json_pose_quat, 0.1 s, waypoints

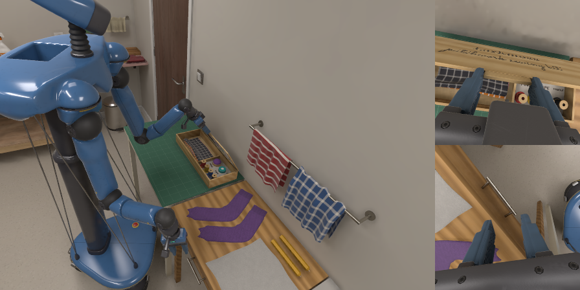R 439 -410 92, 26 0 -97, -97 1 -26, 40. L 532 293 250, 53 27 -80, 46 -89 0, 70. Base. Camera 468 -1004 1108, 9 79 -60, 99 -4 10
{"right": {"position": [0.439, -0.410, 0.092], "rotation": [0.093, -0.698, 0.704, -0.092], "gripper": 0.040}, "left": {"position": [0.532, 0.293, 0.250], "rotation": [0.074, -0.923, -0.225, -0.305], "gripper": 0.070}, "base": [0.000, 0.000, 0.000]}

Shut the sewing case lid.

{"right": {"position": [0.440, -0.410, 0.092]}, "left": {"position": [0.491, 0.274, 0.210], "rotation": [0.081, -0.910, -0.221, -0.341], "gripper": 0.060}, "base": [0.000, 0.001, 0.000]}
